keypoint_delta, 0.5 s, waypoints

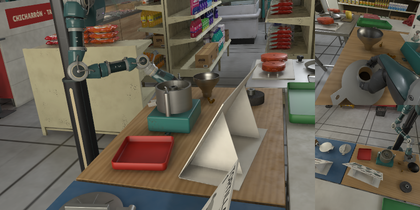R 31 548 1669, 29 87 40, 81 0 -59, 47, tips 16 15 125, 24 78 125, 6 77 125, -10 43 56, -22 41 51. Base. Camera 588, -3 36 93, 100 9 0

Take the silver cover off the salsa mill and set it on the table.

R503504507507506482483505499t503540487i498479495m500480494r500500500l500500500 B500500500
